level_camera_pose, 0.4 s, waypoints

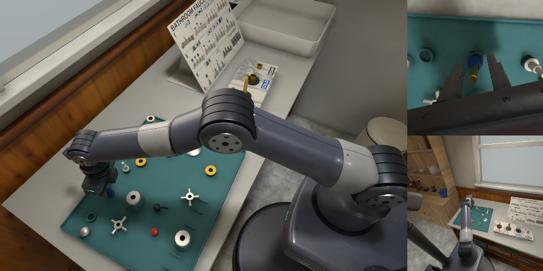R -306 698 321, -14 99 1, 10 1 99, 37. Base. Camera 749, -1 81 59, 100 2 0
R423675330486599501510501599037 B500500500

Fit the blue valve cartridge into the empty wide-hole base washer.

R423675330486599501510501599000
